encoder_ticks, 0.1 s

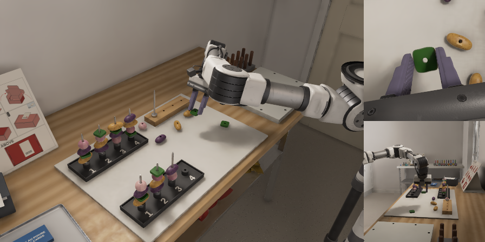R joints -35 101 99 105 -85 -100 32, 732 -45 940, 7 42 -91, 99 -17 0, 32. Torso joints 668. Base. Camera 304 924 1643, 36 -73 -58, -88 -47 5
1646,3191,3176,3240,1082,910,2408,32,668,0,0,2048

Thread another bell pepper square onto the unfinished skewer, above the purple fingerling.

1547,3208,3157,3303,1089,913,2450,30,670,0,0,2048
